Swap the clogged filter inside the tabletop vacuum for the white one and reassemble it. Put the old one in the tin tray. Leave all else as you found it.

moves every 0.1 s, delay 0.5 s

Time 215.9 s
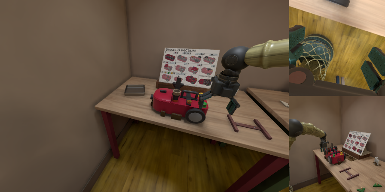C531 R584579347500600499594500467112e639489245

hold
R500498500
R500492500e500492500
R499484500e500484501
R499478500e500479500
R499474500e499478498
R500476500e499479499
R499478500e499479500
R499480500e500480500
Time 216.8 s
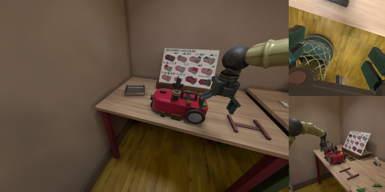C531 R584579347499600499594500467112e639490245

R500480500e500480500
R500480500e500480500
R499480500e500480500
R499481500e500480501
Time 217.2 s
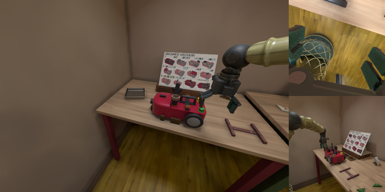C531 R584577347500600499594500467112e639489245

R500485500e501481502
R500491500e501486502
Re501495501
hold
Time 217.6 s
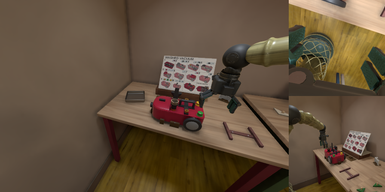C531 R584577347499600499594500467112e639488245

hold
hold
hold
B503500499
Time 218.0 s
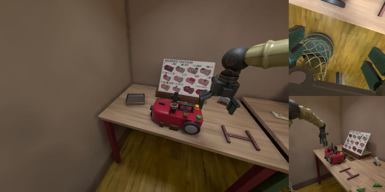C531 R584579347499600499594500467112e639489245

B511500495
B523500489
B535499484
B545499479
B554499477
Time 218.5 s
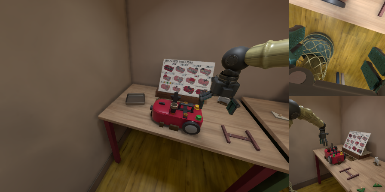C531 R584579347499600499594500467112e639489246

B559499475
B562498472
B563498471
R501500499 B561499474
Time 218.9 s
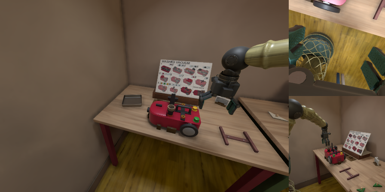C531 R584579347500600500594500467112e641489247

B557499477
B550499478
B540499481
R498498498 B529499487
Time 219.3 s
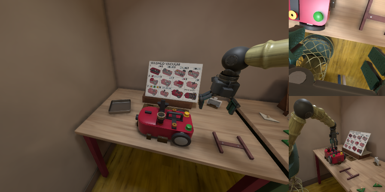C531 R584579347500600499594500467112e639489245

B518500493
hold
hold
hold
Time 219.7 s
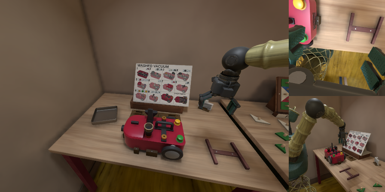C531 R585579347499600499594500467112e639489245

hold
hold
hold
hold
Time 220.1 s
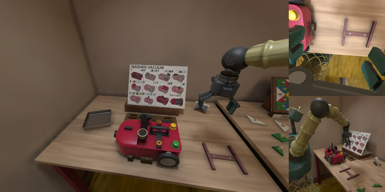C531 R584579347499600499594500467112e639489245

R496498500500496500500
R491497502500491500500
R484495503500485500500
R478492503500479500500
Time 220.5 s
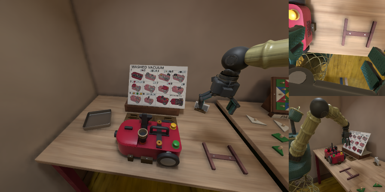C531 R584579347499600499594500467112e639489245

R473490503500473500500e499505514
R470489504500469500500e499506517
R469489504500467500500e497505519
R468488504500467500500e496504519
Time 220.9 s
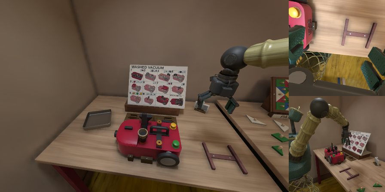C531 R582578348499600499596500473112e639489246

R468488504500467500500e495505520
R469489504500468500500e494505520
R469489504500468500500e493504521
R468488504500467501500e492505521
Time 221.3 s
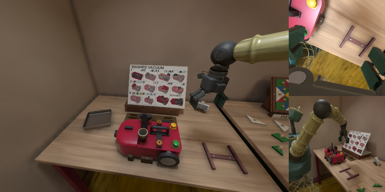C531 R571574349500600499599500513112e638490253

R468488504500467501500e491505521
R469489504500468500500e490505522
R472490504500472500500e491505520
R476493503500477500500e492505517
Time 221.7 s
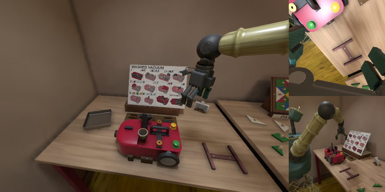C531 R556568351501600500577500564112e634492264

R483494502500483500500
R489496501500489501500
R495498500500494501500
hold
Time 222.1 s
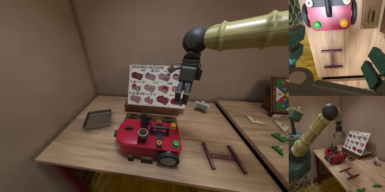C531 R544563353500600500542500591112e631494271

R500500500
hold
hold
hold
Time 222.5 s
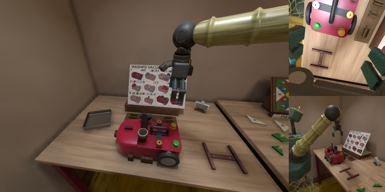C531 R536561354500600500515500599112e628495277

R491505499500500500460
R481511499500500500460
R469518498500500500460
R461523497500500500460e477498521
R458526497500500500471e474499525
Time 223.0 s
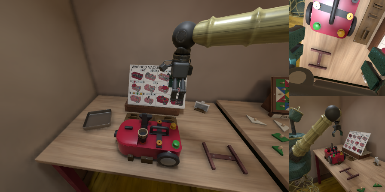C531 R536561354500600500513500599112e628495277

R458526497e471499524
R458525496e470499523
R459524496e470500522
R467520497e475501518
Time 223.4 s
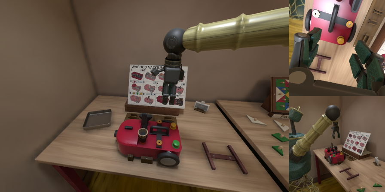C531 R526567353500600500513500599064e623494281

R478514498
R489506499
hold
R500500500
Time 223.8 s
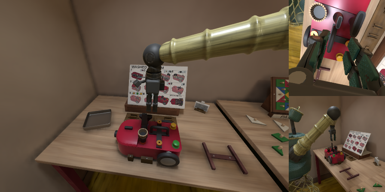C531 R506580352500600500513500599039e607494294

R500500500500499500500
hold
hold
R503505501
